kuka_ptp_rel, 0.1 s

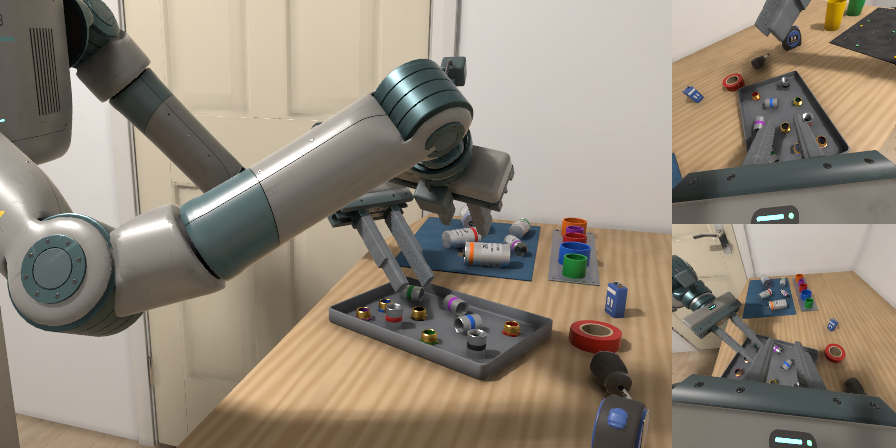R joints 53 17 -22 76 -103 86 -37, 759 -67 169, 18 80 -58, 94 -31 -14, 36. L joints 34 19 -36 106 -141 70 0, 691 10 59, 54 -55 -64, -72 -70 0, 36. Torso joints 684. Camera 750 -861 376, -18 95 -27, 98 19 0

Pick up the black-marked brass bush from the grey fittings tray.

R: PTP_REL {A1 1.92, A2 -2.01, A3 -1.38, A4 -4.58, A5 -0.41, A6 -0.26, A7 -1.75}
